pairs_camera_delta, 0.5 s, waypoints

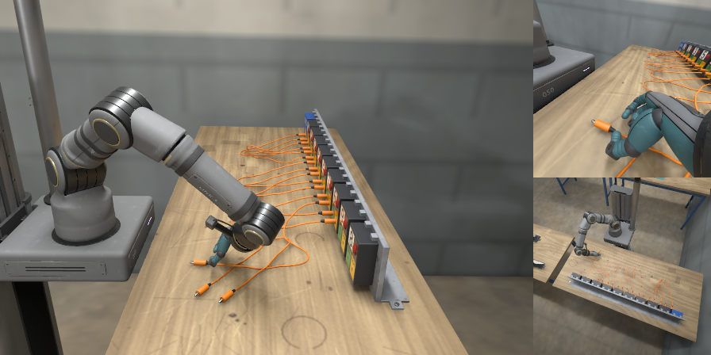R -120 176 939, -60 73 34, 8 -36 93, 15, tips 14 20 91, 14 59 92, 5 36 62. Base. Camera 1422, 3 -92 -40

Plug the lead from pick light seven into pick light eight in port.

position x=-10 y=+21 z=+8 rotation rx=+0.5 ry=+0.5 rz=+0.2 grip=-9 thumb thumb_x=+1 thumb_y=+6 thumb_z=+0 index index_x=+1 index_y=-9 index_z=+0 middle middle_x=+0 middle_y=+0 middle_z=+0 | base forward=+0 left=+0 turn_left=+0.0
